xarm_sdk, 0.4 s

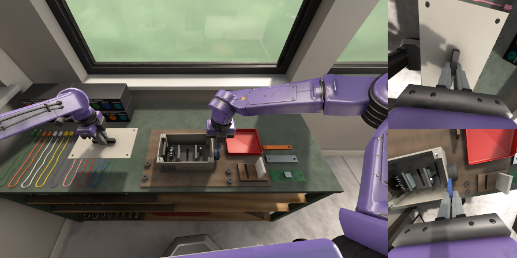R 468 -134 185, 0 -1 -100, -10 -99 1, 7. L 537 319 180, 0 0 -100, 100 -9 0, 13. Base. Head -6 52. Camera 126 -7 727, 62 -6 -78, -10 -100 0
right.set_servo_cartesian([467.8, -134.3, 185.2, 179.4, 0.2, -5.9])
right.set_gripper_position(62)
left.set_servo_cartesian([537.2, 318.8, 179.8, 179.9, 0.0, 84.7])
left.set_gripper_position(121)
base.move(0.0, 0.0, 0.0)
head.move(-5.7, 51.5)

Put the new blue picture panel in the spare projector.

right.set_servo_cartesian([507.6, -33.6, 171.8, 179.9, -0.2, -5.7])
right.set_gripper_position(40)
left.set_servo_cartesian([537.1, 318.9, 180.4, 180.0, 0.0, 84.7])
left.set_gripper_position(67)
